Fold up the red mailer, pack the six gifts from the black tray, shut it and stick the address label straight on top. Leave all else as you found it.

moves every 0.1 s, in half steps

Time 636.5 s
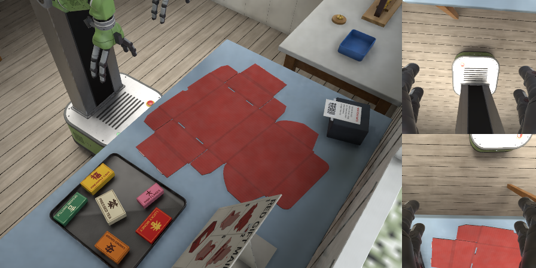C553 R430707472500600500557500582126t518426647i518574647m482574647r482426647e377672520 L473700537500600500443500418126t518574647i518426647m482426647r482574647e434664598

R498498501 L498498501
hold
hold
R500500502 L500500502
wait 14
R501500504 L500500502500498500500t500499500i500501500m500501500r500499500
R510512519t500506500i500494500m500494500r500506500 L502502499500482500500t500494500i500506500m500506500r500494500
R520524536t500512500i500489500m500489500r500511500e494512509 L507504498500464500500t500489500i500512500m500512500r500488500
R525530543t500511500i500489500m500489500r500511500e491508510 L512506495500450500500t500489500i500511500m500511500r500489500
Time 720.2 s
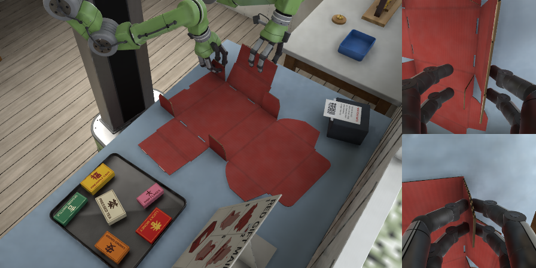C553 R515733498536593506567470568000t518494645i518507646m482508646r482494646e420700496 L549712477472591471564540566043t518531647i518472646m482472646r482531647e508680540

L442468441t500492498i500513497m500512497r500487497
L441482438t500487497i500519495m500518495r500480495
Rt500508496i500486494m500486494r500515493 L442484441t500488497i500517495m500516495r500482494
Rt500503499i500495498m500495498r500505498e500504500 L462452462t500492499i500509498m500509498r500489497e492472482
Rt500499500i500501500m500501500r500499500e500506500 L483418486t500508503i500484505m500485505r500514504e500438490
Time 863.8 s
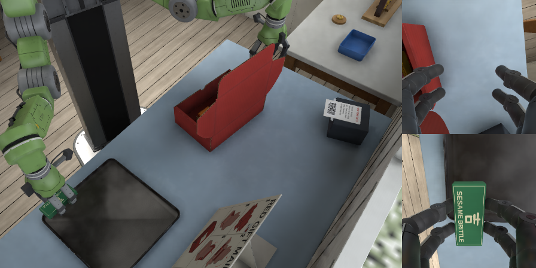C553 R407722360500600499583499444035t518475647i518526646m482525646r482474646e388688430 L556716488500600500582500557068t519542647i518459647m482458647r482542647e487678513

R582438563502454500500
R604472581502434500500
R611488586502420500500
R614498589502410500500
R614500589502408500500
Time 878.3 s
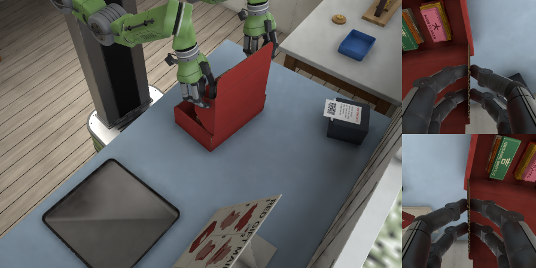C553 R501696421527595484550500586000t519494646i518506646m482506646r482493646e432672475 L547695465515595473588500547000t519506646i518494646m482494645r482507645e496676534

R487498476500428500500t500507497i500490496m500490496r500510496 L526500512500576500500
R491496479500438500500t500499500i500501500m500501500r500499500 L525500508500570500500
R494496482498452500500t500499500m500501500 L522500503500560500500
R493490486498466500500t500498499i500501499m500501499r500499499 L518500502500552500500
R487464493500482500500t500498499i500501499m500501499r500499499 L512500503500538500500
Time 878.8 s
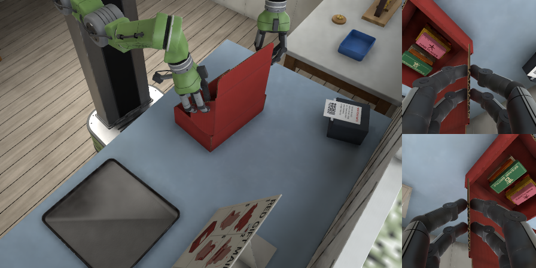C553 R500694416531595497508500600002t518491646i518509647m482508647r482491646e431668469 L552695466498595469600500494000t519506646i518494646m482494645r482507645e504670535

R485428494500492500500t500495500i500506500m500506500r500495500 L508500502500524498500
R493394488495486505500t500493500i500508500m500509500r500493500 L501500502500512498500
R508376483489474510500t500502501i500497501m500499501r500502501 L500500502
R541378485486458515500t500504500i500495500m500496500r500504500
R571394494485446519500t500504500
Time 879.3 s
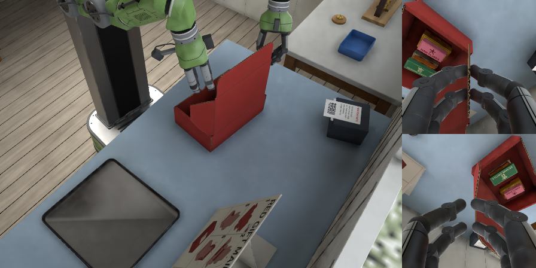C553 R503668413524597497484507599004t518490646i518510647m482511647r482490647e437647463 L553695466496595469599499486000t519506646i518494646m482494645r482507645e506669535

R600432514484440523500t500505500i500494500m500494500r500505500
R617470534484438523500i500495500m500495500r500505500
R615506550487440521500t500504500m500495500r500505500
R601528557489444518500t500503498i500494497m500494497r500505498e588472519
R571544554493458513500t500507497i500489495m500489495r500510496e563506521
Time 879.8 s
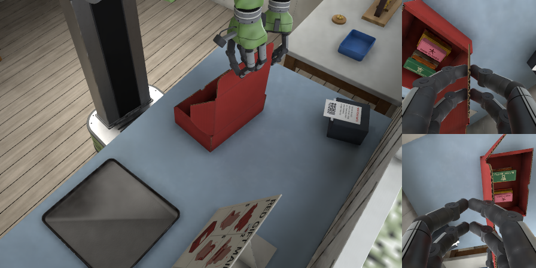C553 R530665422506600496436507577000t519493646i518506647m482506647r482494647e461624463 L553695466496595469599499486000t519506646i518494646m482494645r482506645e506669535

R539548542495476505500t500504498i500493497m500493497r500506497e535526519
R515534524498490500500
hold
hold
R498500501m500494498r500505498
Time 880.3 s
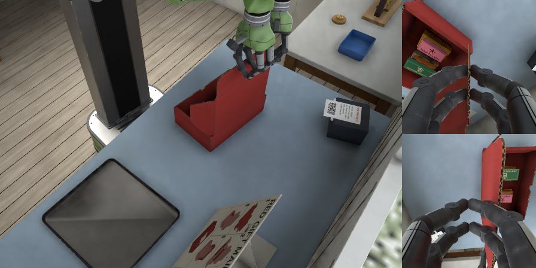C553 R533671426505600495431507572000t519493646i518505647m482506647r482494647e465628466 L553695466496595469599499486000t519506646i518494646m482494645r482507645e506669535

R497498503
R481492518498500500500
R463486536497500497500t500503499
R449492551493500494500i500494497m500495497
R443506556492500492500 Lr500468479
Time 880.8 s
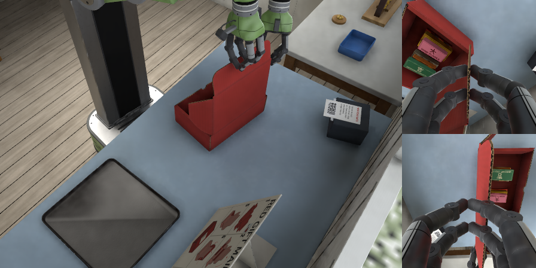C553 R527669434509599491431512571000t519493647i518505647m482504646r482493647e459633471 L553696466496595469599500486000t519506646i518494646m482494645r482506645e506669535

R446526555486500488500i500495498r500505498
R450540548479500483500t500503498m500498498r500505497 Le495478505
R458556539477500478500 Li500534476r500470481e497474505
R466564529475500475500i500496498
R477570519473500475500m500498499r500505498
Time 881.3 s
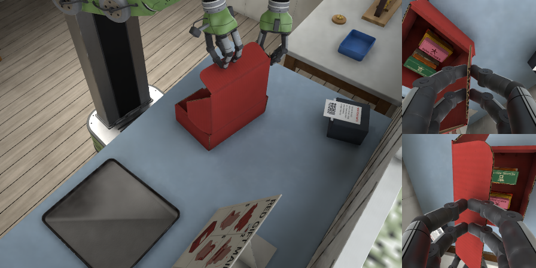C553 R517678443528592472436539566000t519492646i518504646m482504645r482492646e441658485 L553696466496595468599499486000t518506646i518494646m482493645r482505645e505667536

R487574509471500475500
R498584501473500475500t500504498
R506584493473500475500t500504498i500499499
R512564486472500473500
R512556486472500473500i500499500r500505498
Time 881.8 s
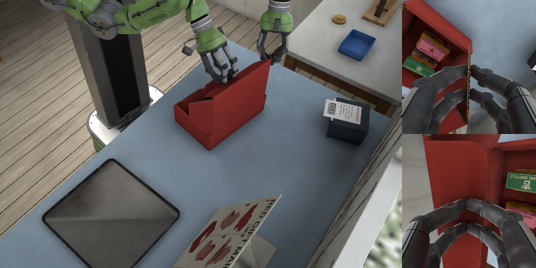C553 R519693441546574451448567553000t519492646i518505646m482504645r482492646e426681494 L553695466496595469599499486000t519506646i518494646m482493646r482506645e505666535

R513544487475500474500t500511495i500486493m500487494r500517492
R513532487479500476500t500520489i500472482m500474484r500530482
R511520490484500482500t500525485i500465475m500467477r500536475
R503510497m500467477
R485490511
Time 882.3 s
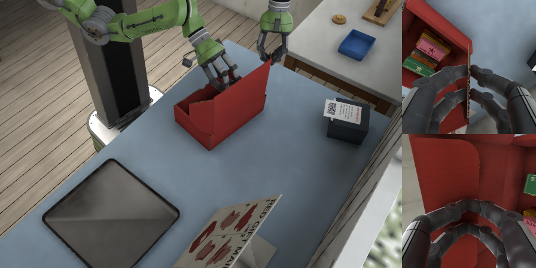C553 R521698439556559442459580543000t519495645i518504645m482503644r482494646e418690497 L553695466496595469599500487000t519506646i518494646m482494645r482506645e505666535

R461468526t500524486 Lt500480488i500529482m500528483r500474485
R435440521505498505500i500465475r500536475 L495500503498498500500t500492496i500512494m500512494r500489495
R415426502513496513500i500465476r500535476 L493498504497494497500t500501500i500500501m500500501r500501500
R413432459525490525500t500515491i500475484m500477486r500526484 L493496504499488498500t500501500i500499500m500499500
R424452416537486536500t500496499i500499496m500501498r500502496 L493494502500486500500t500499500
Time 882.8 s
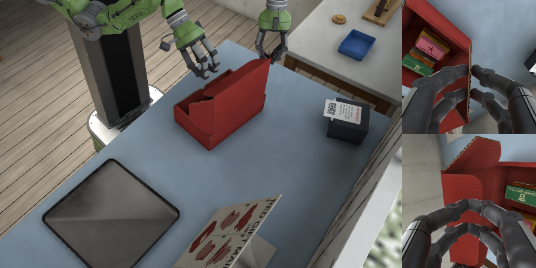C553 R503684438551572452448570549000t519494645i518504646m482503644r482493646e413685497 L552695467499595468600499492001t518509646i518492646m482492647r482508646e504668536

R438468390543484543500t500481502i500520501m500521502r500482501 L496488501500490500500t500499499i500500499m500500499r500499499
R448476389545482544500t500480502i500523502m500524502r500479501 L497482503t500502499i500497499m500497499r500503499
R459488396544482539500t500484502 L500474508t500510499i500490500m500490499r500510500
R470504402541484535500t500493500 L501470513t500517500i500484501m500482500r500517501
R481522407537486534500i500504500 L505468514t500516501i500484501m500477500r500517501
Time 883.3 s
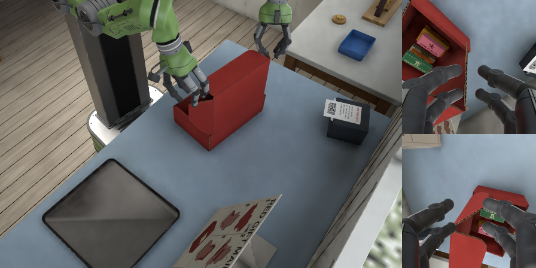C553 R492683412526596492423526558038t519473647i518526647m482527646r482473647e428660471 L553690468500595468600498495026t518522646i518480646m482481645r482520646e504666537

R496546421534486531500 L520478513505516497500m500478500r500511500
R515568436531486526500 L540490512510534494500t500503500m500489500r500505500
R521578462521492517500 L555504511512554493500m500501501
R520570486508496508500 L559512510514570491500m500506501
R511548505 L547520509515580489500m500506501
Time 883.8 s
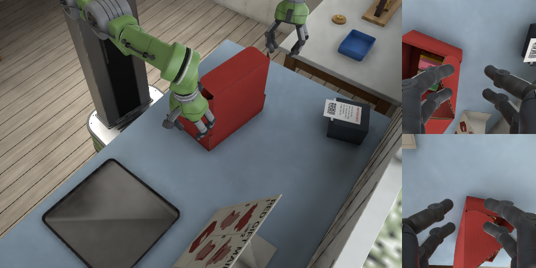C553 R495698400509599513416500554040t519472647i518528647m482528646r482472647e440647452 L564690470493597478589496454039t518527646i518472647m482470646r482528646e512655534

L534526506513584491500
R499504506 L516532502510578494500
R497502503 L503532497507566498500
L495530495505542497500
L493526494
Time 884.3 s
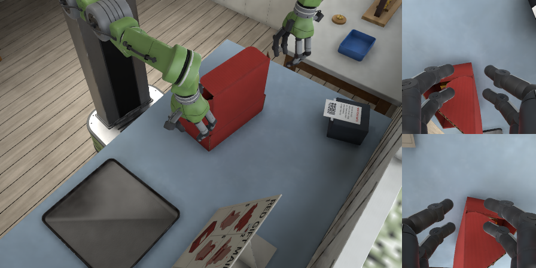C553 R496700401510599512416501554040t519472647i518528647m482528646r482472647e440649452 L567698470488599491552498414039t518527646i518472647m482472647r482528646e518647528

L494518499
L496506501500500500500
hold
hold
hold
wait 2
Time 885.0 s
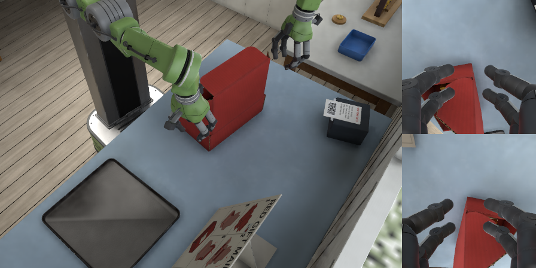C553 R496700401510599512416502554040t519472647i518528647m482528646r482472647e440649452 L567700470488599491551498414039t518527646i518472647m482472647r482528646e518648527

L499498504
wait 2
L497498503
hold
R498498508 L492500500
R503498523499502498500 L478500491499502498500
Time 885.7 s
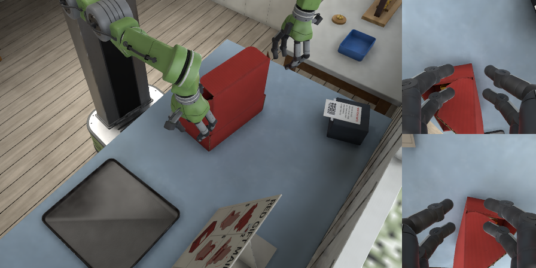C553 R496700401510599512416502554040t519472647i518528647m482528646r482472647e440649453 L567700470488599491551498414039t518527646i518472647m482472647r482528646e517648528

R509498539497504497500 L463498481497502497500
R514500544 L458496480
R516498543 L457498481
R519500542 L459500482500502500500
R520500538 L461502482
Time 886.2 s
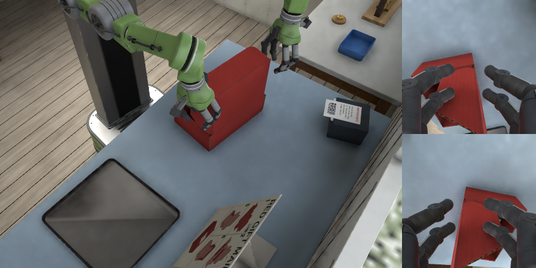C553 R500700411511599510417504556040t519472647i518528647m482528646r482472647e440654459 L557700465489599490550496414039t518527646i518472647m482472647r482528646e511652527

R519500533 L467498484
R514498526 L474498488
R508498518 L483498492
R501500513499500498500 L488500499499498498500
R490502514492500492500 L486502509492500492500
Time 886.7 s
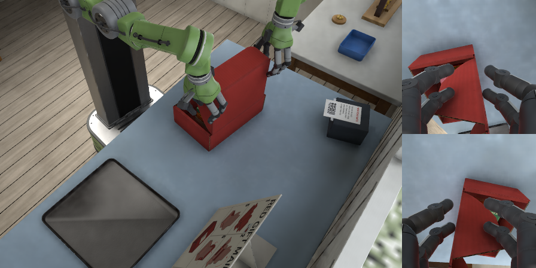C553 R503700416511599510417504556040t519472647i518528647m482528646r482472647e441655462 L552700462490599490550496414039t518527646i518472647m482472647r482528646e508653526

R481504520485500484500 L479504520485500486500
R470510530478500478500 L470510530476500480500
R467514535475500475500m500500501 L467514535473500475500
R469520534477500478500 L467520533477500478500
R475522529480500481500m500500501r500501500 L471522528480500481500
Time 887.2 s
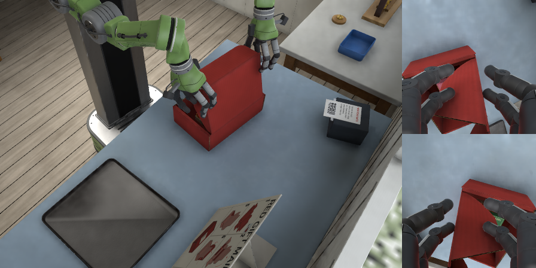C553 R497702422529596492420528552040t519472647i518528647m482527647r482471647e427671476 L546702468507595471547471417039t518527646i518472647m482473647r482528646e495670541

R477528525483500484500 L476528523483500484500
R478534523485500484500 L478534523485500486500r500499500
R480536522487500487500 L478536522486500488500
R481536520488502489500r500502500 L481536520488500489500
R486536517492500492500 L484534515492500492500r500498500
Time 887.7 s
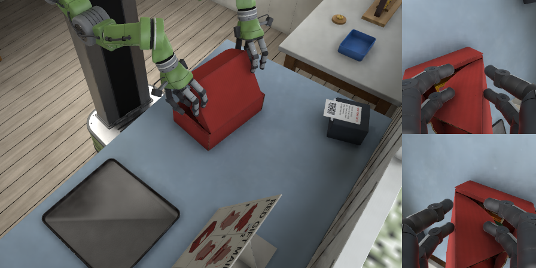C553 R493710428540589480425545548040t519472647i518528647m482528647r482471647e414683488 L541710473518589458543455422039t518527646i518472647m482472647r482529647e483682554

R488536514493500494500m500500499r500503499 L487534511495500495500
R492534508 L492534508497500497500m500501499
R494530507r500504499 L495530505m500501499r500497500
R497520503500500500500m500498499 L497518503
Lm500502500
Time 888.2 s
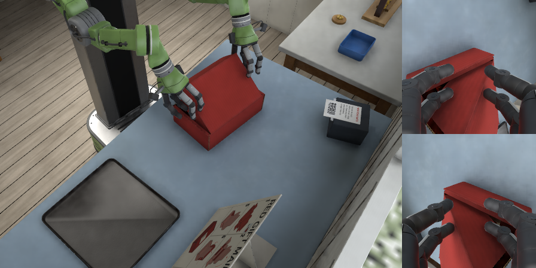C553 R491717430543587477426549546040t519472647i518528647m482530647r482471646e409687493 L539717475520587456541452423039t518527646i518472647m482470646r482529647e479686559

Rm500497499 Lm500503500
Rr500504500 Lm500504500r500497500
R493496496i500501500r500503501
R478480482m500497500
R465456473m500497500 Lm500504499r500496500
R465418483501506502500r500502500 Lm500504499
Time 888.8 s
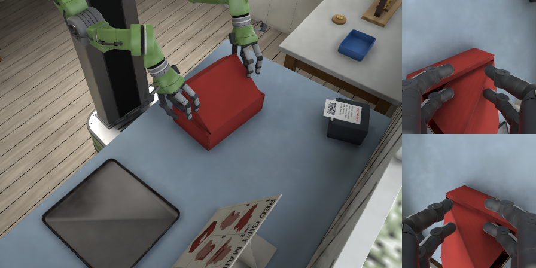C553 R487713427543587477426549546041t519472647i518529647m482527646r482474647e409686492 L539717475520587456541452423039t518527646i518472647m482471647r482529647e479686559

R475396508503510505500m500501500r500499500 Lm500504499
R499404549504516507500r500498500
R521432585506520510500 Lm500504499
R537466610505522512500
R546492616505520512500 Lr500495499
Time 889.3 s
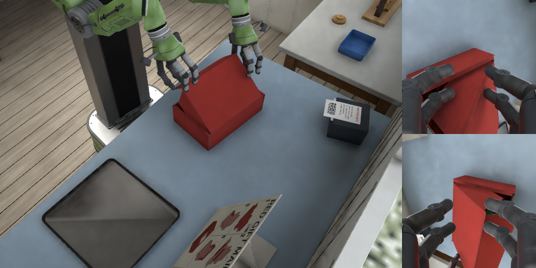C553 R488694440535590474431543558041t519472647i518529647m482528646r482472647e413679493 L539717475520587456541451423039t518527646i518472647m482472646r482529647e479686559

R546508610506520510500
R542518590504518507500
R531534553503512505500
R520540519 Lm500504500r500495499
R510526502502502500500
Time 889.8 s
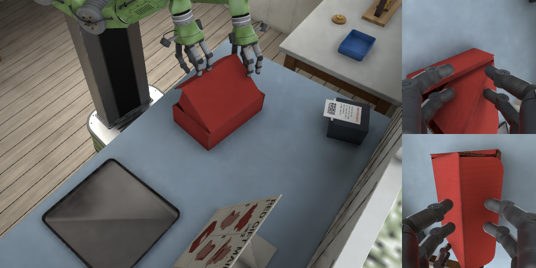C553 R497700458526593473436537567041t519472647i518529647m482528646r482472647e417679497 L539717475520587456541451423039t518527646i518472647m482472646r482529647e479686559

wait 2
Lr500495499
Lm500503499
Lr500494499
R496498499
Lm500502500
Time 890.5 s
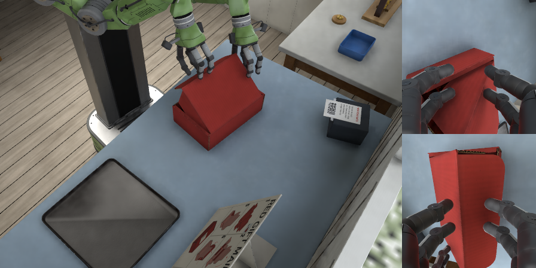C553 R498701458525593473437537568041t519472647i518529647m482528646r482472647e418679497 L539717475520587456541452423039t518527646i518472647m482473646r482528646e479686559

hold
hold
R506512493503500503500
R513526487505500505500
R511528488498500500500e503506497 Lm500502499r500493499
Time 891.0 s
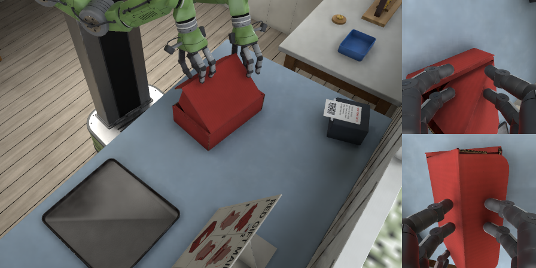C553 R500704456523594475436534569041t519472647i518529647m482528646r482472647e420679496 L539717475520587456541452423039t518527646i518472647m482473647r482528646e479686559

R503522495490500491500
R498518500489498487500
R500516498488500489500 Lm500502500
R500524498488500489500
R500530500489500487500i500499500 L501496502r500495499
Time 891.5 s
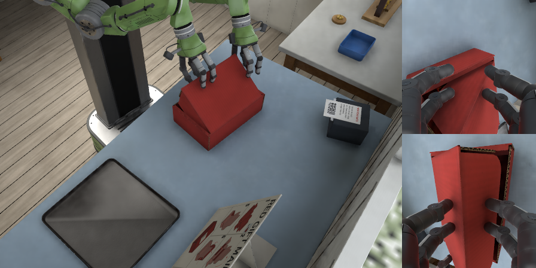C553 R500710455532588466439547564041t519472647i518529647m482529646r482472647e414685498 L539717475520588456541452423039t518527646i518472647m482472647r482526646e479686559

R495530503489500487500m500500501 L512478517
R494526507488500489500 L523450532
R492526508486500488500 L518420535r500503501
R490526508485500486500r500500499 L508402529m500499500r500505501e511462496
R489526510485500486500t500499500m500499500 L498406518500500498500e510462492
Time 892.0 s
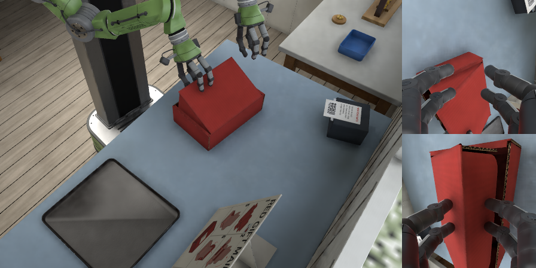C553 R499715457541580456445560558041t519471647i518529647m482529647r482471647e404690502 L543700482520587455541451423039t518527646i518472647m482473647r482526646e481681559

R489526510485500484500 L493426511e508470492
R489526510487500487500 L493458504e506484493
R490522508490500489500t499501500 Le502490499
R492514506501500502500t499502500r500502500
R492508506517500516500t500504499i500495499m500495499r500504499
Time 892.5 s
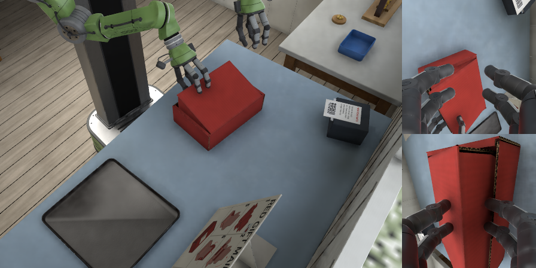C553 R497720458545575452449566555043t518469647i518529647m482529647r482469647e396694504 L542693483521587456541451423039t518527646i518472647m482473647r482527647e482677558

R495504505525500525500t501507498i500490498m500490497r500510498
R495504505527500525500i500491498
R495504505525500525500t500507499m500494499
R495504505525500525500
R495506505525500525500t500502500r500504500
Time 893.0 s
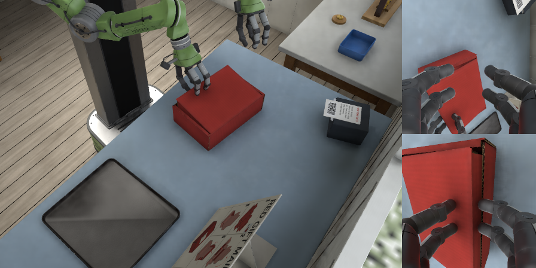C553 R496722460527592471437540567027t518477645i518519645m482520645r482476645e408689501 L542693483521587456541451423039t518527646i518472647m482473647r482527647e482676558

R497506503525500525500t500500501i500501501m500500501r500502501
R498506501523500522500t500497501i500505501m500505501r500499501
R500506500523500522500t500496501i500507502m500507502r500497501
R500508500522500522500t500496500i500508501m500508501r500495500
R500506500522500520500t500497500
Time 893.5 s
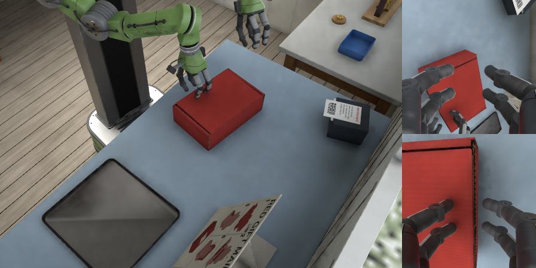C553 R495724461509599491432512572038t519473646i518527647m482527647r482473646e420683495 L542693483521587456541451423039t518527646i518472647m482473647r482527647e482676558

R498508500519500517500r500495501
R499508498515500514500i500501500
R498506500508500510500
R498494500 L498498501
R498462501
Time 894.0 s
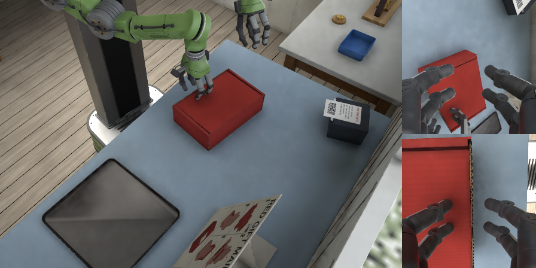C553 R495724461500600500432500573041t519472646i518529647m482528647r482470647e426679491 L542693483521587456541451423039t518527646i518472647m482473647r482527647e482677558

R498432500r500499500
R500442502r500502500
R498476501
hold
hold
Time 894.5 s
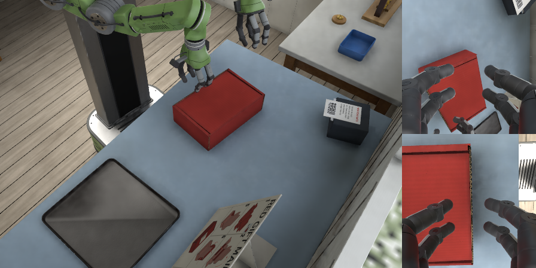C553 R495715461500600500432500573041t519472646i518529647m482528647r482471647e427674491 L542693483521587456541451423039t518527646i518472647m482473647r482527647e482676558

R498498489 L525508483497488495500
R498498481t500502500i500497500m500497500r500504500 L554518466493478488500t500498500i500503500m500503500r500497500
R498498473t500505500i500495500m500495500r500506500 L583528446488470483500t500496500i500505500m500505500r500495500
R500498467i500495500m500495500r500506500 L602534436485464478500t500496500i500505500m500505500r500495500
R499498461t500505500i500495500m500495500r500506500 L612536428483460475500t500496500i500505500m500505500r500495500
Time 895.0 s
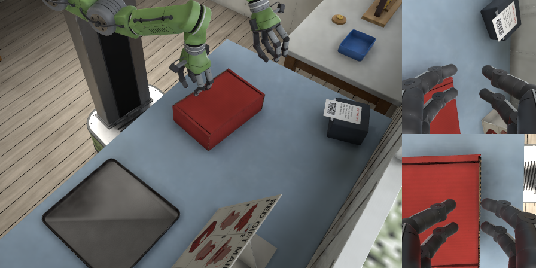C553 R495715454500600500432500573032t519476646i518524647m482524647r482477647e428673488 L561699471541580457551441438030t518523646i518477647m482477647r482523647e487680552

R498498456t500504500i500495500m500495500r500506500 L612536428479458474500t500496500i500505500m500505500r500495500
R497496452t500504500i500495500m500495500r500506500 L610538428475460474500t500496500
R498496450t500504500i500495500m500495500r500506500 L605544433475462474500t500497499i500506498m500506498r500495498
R498496448t500504500i500495500m500495500r500506500 L588562441477468476500t500490497i500515495m500515495r500485495
R498496450t500504500i500495500m500495500r500506500 L566578456480474479500t500499500i500503500m500503500r500497500
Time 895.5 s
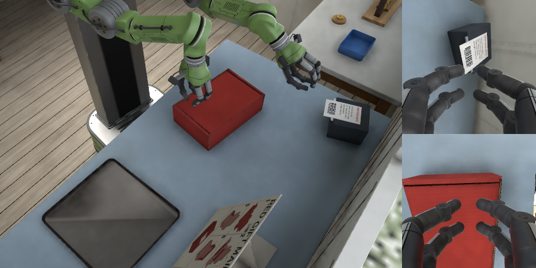C553 R495715441500600500432500573018t519483646i518517647m482516647r482486647e432671482 L588713454568563462553422467009t518514644i518489644m482489644r482511644e496683539

R497496452t500504500i500495500m500495500r500506500 L537580476487484487500t500495499i500507498m500506498r500493498
R498496458t500504500i500495500m500495500r500506499 L513564491492494492500t500504502i500492503m500492503r500508503
R497496462t500504500i500495500m500495500r500506499 L500538500
R498496467t500504500i500495500m500494500r500506500
R497498468t500504500i500495500m500494500r500504500
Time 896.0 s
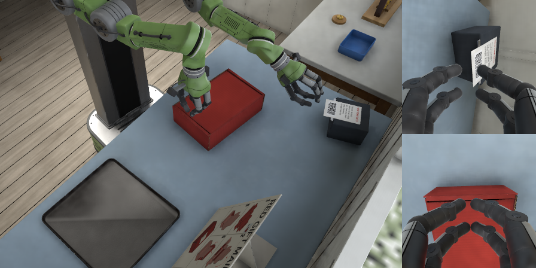C553 R495714431500600500432500573004t519489646i518509647m482509647r482494647e434669476 L591724452573557462551418473019t518518646i518482647m482483647r482518647e497685536

R498498473t500504500i500495500m500494500 Li500499500
R497498477t500504500i500495500 Lm500499500
R500496482t500504500i500497500m500496499
R498498489t500503498i500494497m500491496r500508496 L498498501
Rt500505497i500491495m500489495r500510495
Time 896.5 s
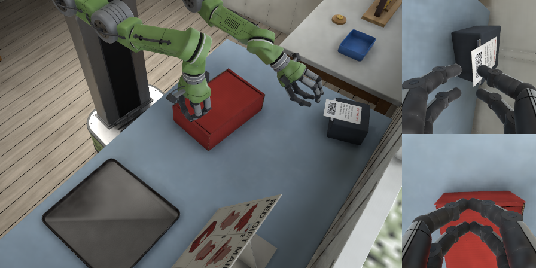C553 R495714426500600500432500573000t519493646i518505647m482506647r482494647e436667473 L591724452573557462551418473020t518518647i518482647m482482647r482518647e497685536

Rt500504498i500493497m500492496r500507497
Rt500504499m500492497
hold
Rt500503499i500494498m500493497
L507504498
Ri500495497r500506497 L521512491
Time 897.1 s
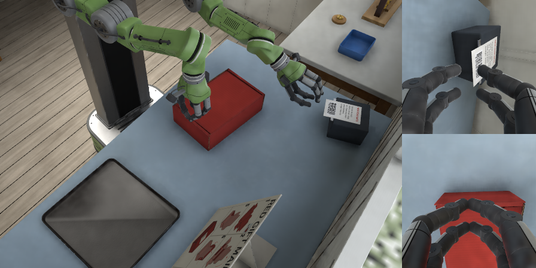C553 R495714426500600500432500573000t519493647i518505647m482506647r482494647e435668473 L592724452573557462551418473020t518518647i518482647m482482647r482518647e497685536

Rm500494497 L532516485500502500500
L539516483
Ri500495498r500506497 L537512482
L533508483
L523502489
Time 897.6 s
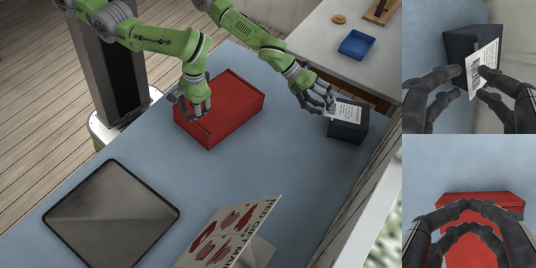C553 R495714426500600500432500573000t519493647i518506646m482506647r482494647e435668473 L601728447572557461551418473020t518518647i518482647m482482647r482518647e505679529

Rr500505497
Rt500502498m500495497r500505498
Ri500495498
Rr500505498 Lt500495500i500505500m500506500r500495500
hold
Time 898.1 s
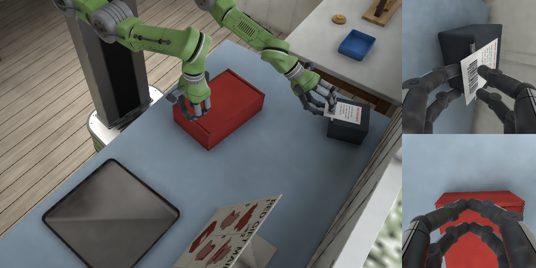C553 R495714426500600500432500573000t519492646i518505646m482506646r482494646e435668473 L602728446572557461550418473018t518517647i518483647m482483647r482517647e507678528

Rt500503499 Lt500495500i500505500m500506500r500494500
Lt500495500i500505500m500506500r500494500
Ri500496498m500495498 Lt500495500i500505500m500506500r500494500
Rr500504498 Lt500495500i500506500m500506500r500494500
Lt500495500i500506500m500506500r500494500
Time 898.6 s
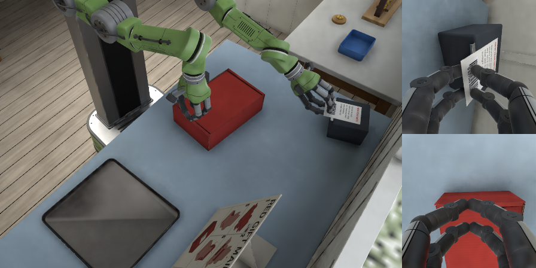C553 R495714426500600500432500573000t519492646i518505646m482506646r482494646e435668473 L602728446572557461550418473002t518509647i518491647m482491647r482509647e507678528

Rm500496498 Lt500499500i500502500m500503499r500497499
Lt500496498i500507497m500507496r500493496
Lt500493496i500511494m500512494r500488494
Rt500502499 Lt500492496i500511494m500512494r500487494
Lr500487494
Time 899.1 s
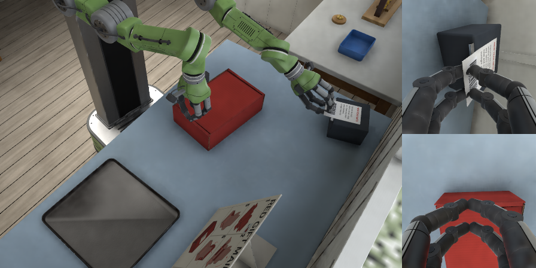C553 R495714426500600500432500573000t519492646i518505646m482507646r482494646e435668473 L603728446572557461550418473000t518507646i518493646m482494646r482508647e507678528

hold
hold
R484498482 L495486503
R473498465 L493468504
R476498470 L488450505
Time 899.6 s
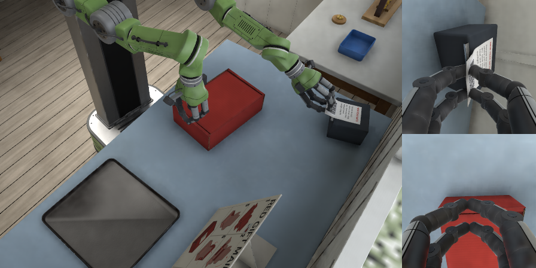C553 R493714422500600500432500573000t519492646i518505646m482507646r482494646e435667472 L603725446572557461550418473000t518507646i518494646m482495646r482507646e506678528

L485436505m500508497
Rr500503498 L486430505
Rm500496498 L489434504i500508497
L491436504
L487442503500502500500
